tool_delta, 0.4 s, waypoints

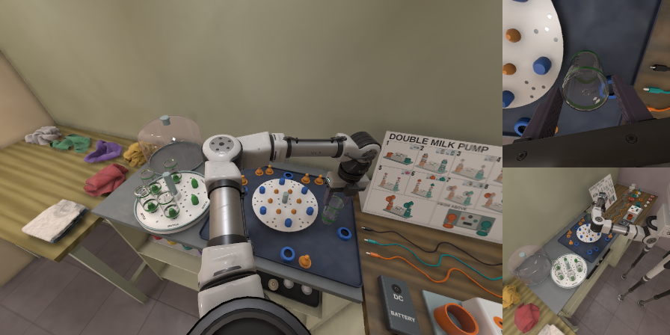R 290 505 397, 0 100 0, 100 0 5, 60. Base. Camera 626, 0 66 75, 100 0 0

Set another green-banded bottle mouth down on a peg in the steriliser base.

R500500520500500500486 B500500500
